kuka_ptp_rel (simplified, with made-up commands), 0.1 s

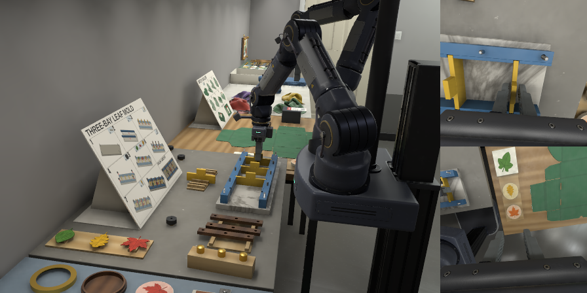R joints 17 -17 -25 105 -22 78 -36, 199 -482 311, 0 0 -100, -7 -100 0, 34. L joints -65 70 -12 83 2 45 56, 313 -216 55, 0 0 -100, -2 -100 0, 16. Torso joints 588. Base. Camera 191 1263 570, 17 -94 -31, -98 -19 3

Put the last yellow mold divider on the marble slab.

L: PTP_REL {A1 -0.18, A2 -0.87, A3 -0.06, A4 0.02, A5 -0.04, A6 0.87, A7 0.04}
